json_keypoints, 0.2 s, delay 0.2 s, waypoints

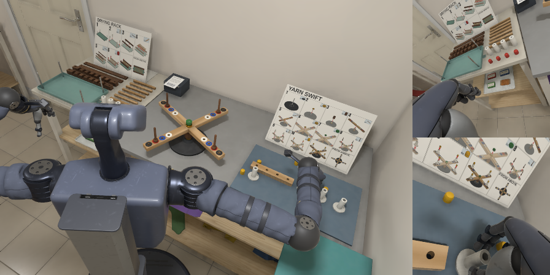R 300 -705 51, -1 0 -100, 64 -77 -1, 26, tips 15 26 124, 24 66 126, 6 69 125, -10 41 66, -22 40 59. L 380 372 242, 0 0 -100, -100 0 0, 96, tips 15 12 123, 21 -106 124, 4 -106 125, -13 -107 122, -28 -104 102. Base. Camera -444 -218 1009, 72 -4 -69, 1 -100 7
{"right": {"points": [300.8, -705.4, 170.9, 285.2, -687.4, 51.0, 314.5, -723.1, 50.7], "thumb": [15.3, 26.3, 124.4], "index": [23.7, 66.3, 125.6], "middle": [6.2, 68.8, 124.9], "ring": [-10.0, 40.5, 66.2], "little": [-21.7, 39.6, 59.3]}, "left": {"points": [379.8, 371.8, 362.4, 321.8, 371.8, 242.4, 437.8, 371.9, 242.3], "thumb": [15.1, 12.0, 123.1], "index": [21.1, -105.7, 124.2], "middle": [4.0, -106.2, 125.3], "ring": [-12.5, -106.9, 121.5], "little": [-28.1, -104.4, 102.2]}, "base": [0.0, 0.0, 0.000]}

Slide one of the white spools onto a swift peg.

{"right": {"points": [300.0, -705.3, 170.0, 289.7, -692.6, 50.0, 310.6, -717.7, 50.0], "thumb": [15.3, 32.7, 124.4], "index": [23.7, 56.5, 125.7], "middle": [6.2, 62.1, 124.9], "little": [-21.5, 39.6, 59.4]}, "left": {"points": [379.0, 372.5, 362.1, 321.0, 372.4, 242.1, 437.0, 372.5, 242.1]}, "base": [0.0, 0.1, 0.000]}
